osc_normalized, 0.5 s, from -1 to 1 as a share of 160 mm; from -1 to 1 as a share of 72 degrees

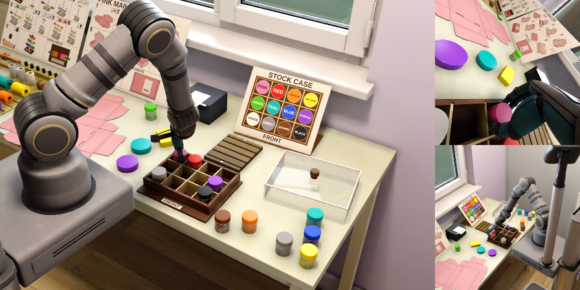R 467 43 51, 4 -6 -100, 64 77 -2, 33, tips 13 14 104, 18 60 105, 4 60 105. Base. Camera -359 -742 894, 64 50 -58, 63 -78 2

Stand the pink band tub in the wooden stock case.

[-0.010, -0.020, 0.120, 0.000, 0.000, 0.000, -0.26, -0.001, -0.158, 0.019, 0.002, 0.118, 0.007, 0.002, 0.105, 0.007, 0.000, 0.000, 0.000]
